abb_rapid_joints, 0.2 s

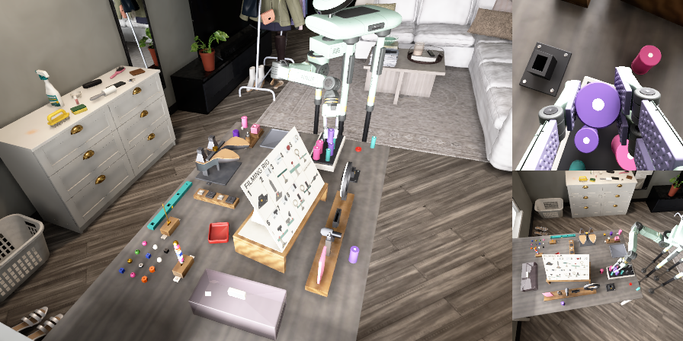R joints -12 107 -86 98 -101 72 55, 532 572 194, 29 48 -83, 86 -51 1, 30. Torso joints 611. Base. Camera 1404 1653 1063, -31 -72 -62, -90 44 -6
MoveAbsJ [-12.0,106.5,-85.6,97.6,-100.8,71.5,55.3], vmax, fine, tool0;
g_MoveTo 30.1;
Set_torso [611.1];
Set_base [0.0,0.0,0.0];

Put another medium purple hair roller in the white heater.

MoveAbsJ [-5.3,107.7,-83.1,108.2,-99.6,73.0,60.6], vmax, fine, tool0;
g_MoveTo 22.1;
Set_base [0.1,-0.1,0.0];
